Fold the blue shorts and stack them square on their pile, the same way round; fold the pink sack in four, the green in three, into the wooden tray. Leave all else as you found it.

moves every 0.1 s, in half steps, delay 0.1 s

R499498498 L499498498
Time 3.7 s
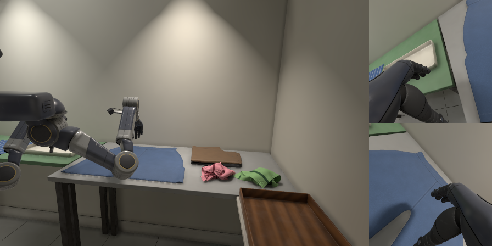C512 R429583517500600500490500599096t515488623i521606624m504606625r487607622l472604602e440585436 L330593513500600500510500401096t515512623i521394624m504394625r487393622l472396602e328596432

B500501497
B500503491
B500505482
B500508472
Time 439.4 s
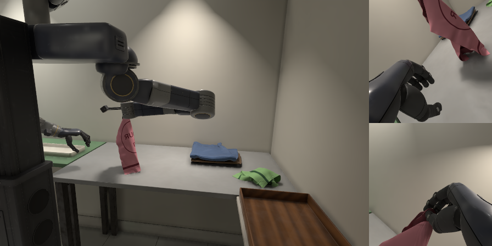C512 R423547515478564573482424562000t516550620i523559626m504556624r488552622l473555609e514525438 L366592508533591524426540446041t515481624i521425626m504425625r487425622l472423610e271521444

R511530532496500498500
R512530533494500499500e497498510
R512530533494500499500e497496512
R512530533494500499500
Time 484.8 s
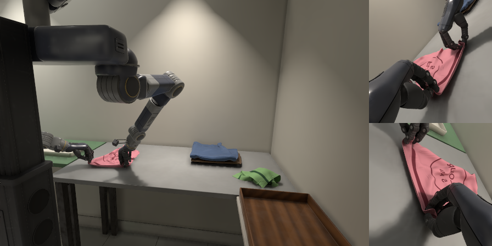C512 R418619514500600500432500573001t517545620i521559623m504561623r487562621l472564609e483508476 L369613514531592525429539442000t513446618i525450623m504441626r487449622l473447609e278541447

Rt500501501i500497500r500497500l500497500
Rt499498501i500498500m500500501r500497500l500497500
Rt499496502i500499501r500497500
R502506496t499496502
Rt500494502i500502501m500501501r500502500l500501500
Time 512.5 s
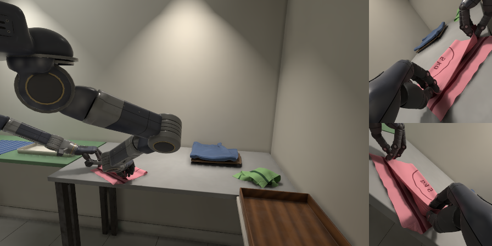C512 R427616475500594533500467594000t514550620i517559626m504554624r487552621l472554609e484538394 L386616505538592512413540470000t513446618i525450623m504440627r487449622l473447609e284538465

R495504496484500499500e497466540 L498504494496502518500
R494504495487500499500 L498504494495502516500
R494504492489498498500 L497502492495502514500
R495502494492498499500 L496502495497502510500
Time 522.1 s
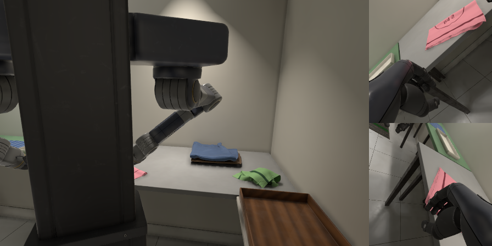C512 R433610454489599508422487561019t515530625i521564625m504564625r487564621l472566609e521520458 L358608443504599514470514406019t515470624i521436625m504436625r487436622l472434609e319509361

Re500500503 Le504496505
Re500498503 Le504494505
Re498500501 L502498499e505496504
R500500497e498500501 Le505498504
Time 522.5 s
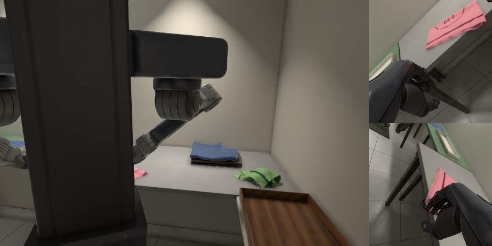C512 R433610454489599508422487561019t515530625i521564625m504564625r487564621l472566609e521520459 L358608443504599514470514406019t515470624i521436625m504436625r487436622l472434609e319509361

R500502497e498500501 L502500499e505498504
Le504502502
R502500499
hold
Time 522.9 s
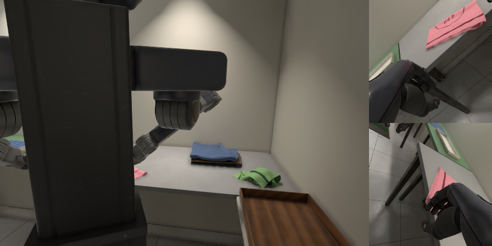C512 R433610454489599508422487561019t515530625i521564625m504564625r487564621l472566609e521520459 L358608443504599514470514406019t515470624i521436625m504436625r487436622l472434609e320509361

hold
hold
hold
R505498504500498500500t500499500r500501500l500501500 L510500500500498500500t500501500r500499500l500499500
R509494509500496500500i500501500m500501500 L518500501500496500500i500499500m500499500r500498500
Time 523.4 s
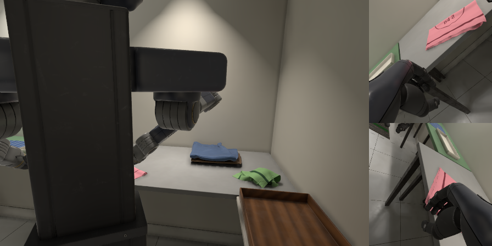C512 R433610454489599508422487561019t515530625i521564625m504564625r487564621l472566609e522520458 L358608443504599514470514406019t515470624i521436625m504436625r487436622l472434609e320509361

R515490514500496500500 L528500502500492500500t500501500
R519488519500494500500t500499500i500501500m500501500r500501500l500501500 L536500506503490500500t500502500i500498500m500498500l500499500
R521488525500490500500i500501500 L548500507504488499500t500501500
R523488528499488498500t500499500i500501500m500501500r500501500l500501500 L555502507504486499500t500502500r500499500l500498500
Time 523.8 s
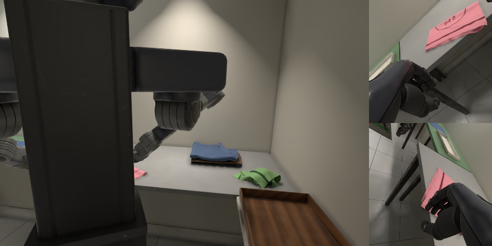C512 R436608458489599508419487557022t514529625i521565625m504565625r487566622l472568609e526514456 L365608444504599515476515404022t515472624i521434625m504434625r487434622l472432609e319517361

R522488531499488498500 L556504506504486499500
R521490529500490500500 L552504507506488501500
R513494518500494500500e517494490 L532502504
Re521520492 L513500501502498499500
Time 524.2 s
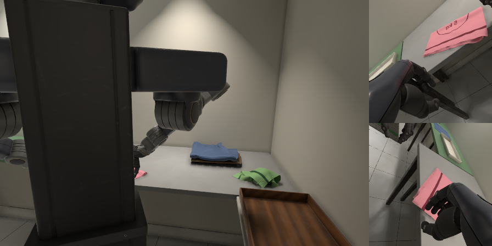C512 R441606464489599506415488551023t514528625i521566625m504566625r487566622l472568609e529508453 L376609446502598518485518403024t515473624i521434625m504434625r487433622l472431609e319531362

Re526536491
Re529542489
Re532542486
Re533548484
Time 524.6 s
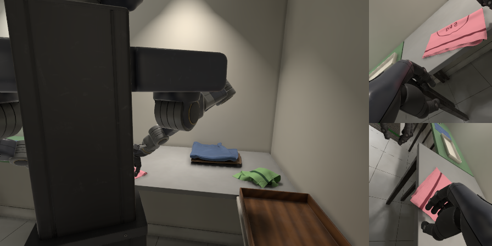C512 R441606464489599506414488550023t514528625i521566625m504566625r487566622l472568609e536516450 L376609446503598519486519403025t515473624i521434625m504434625r487433622l472431609e319531361

Re533552481
Re529556479
Re527562476
Re526568471
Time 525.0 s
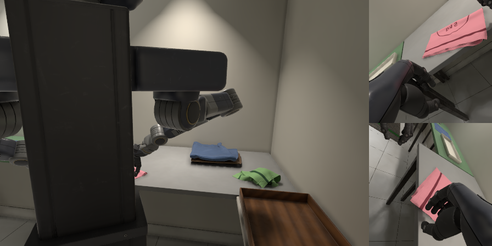C512 R441606464489599506415488550023t514528625i521566625m504566625r487566622l472568609e542529446 L376609446503598519486519403025t515473624i521434625m504434625r487433622l472431609e319531361

Re522574466
R505498506500496500500t501499500i500501500m500501500r500501500l500501500e515542477 L513500501503496500500i500499500m500499500r501499500l500499500
R511496519499490498500e503484500 L537504503506492501500e509552513
R517494530500488497500t500499500i500501500m500501500r500501500l500502500e494438519 L552506507507490500500t500501500i500498500m500498500r500498500l500499500e515570521
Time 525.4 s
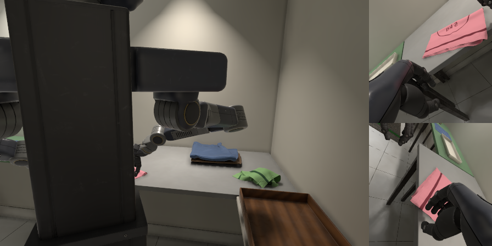C512 R442606465489599505413488549024t515527625i521566625m504566625r487567622l472569609e545536441 L378610447502598520488520403025t515473624i521433625m504433625r488433622l472430609e320537362

R516496533500488497500t500499500i500501500r500501500 L556506509509490499500e523578521
R514498532499488498500t500499500i500501500m500501500r500501500 L556508506510490500500t500502500l500498500e527582517
R511496532499486498500t500499500i500501500e470426527 L556508506510490500500e533580518
R509496533500488497500t500498500i500501500m500502500r500501500l500501500e474452519 L555508504512490499500t501502500i500498500m500498500r500498500e537574520
